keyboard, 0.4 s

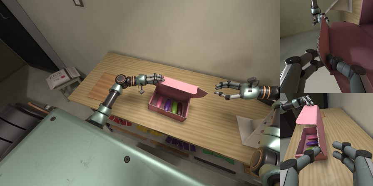R 430 467 341, -79 45 42, 47 0 88, 26, tips 0 -22 146, 12 21 147, -12 21 147. L 125 466 415, 100 -10 -1, 9 96 28, 1, tips 0 8 143, 12 -14 147, -12 -6 144. Base. Camera 696, 0 82 57, 100 0 0

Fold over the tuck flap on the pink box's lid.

R> x1 L> d1 f13 w2 i15 q2 l5 x1 thumb 0 2 0 index 0 -2 0 middle 0 -2 0
